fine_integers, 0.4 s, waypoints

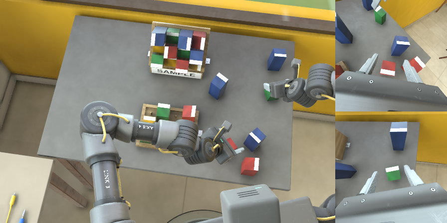R 560 -355 98, 55 -2 -84, -3 -100 0, 70. L 391 -138 117, 23 -67 -71, -94 -33 0, 70. Base. Camera 60 156 1366, 36 -8 -93, -23 -97 0
56037,-35503,9819,30041,-525,8937,7017,39064,-13762,11745,20849,-14761,8581,7028,0,0,0

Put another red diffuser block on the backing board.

56104,-35782,9192,29964,-631,8961,7018,39039,-13734,11770,20841,-14759,8586,7028,1,0,-1
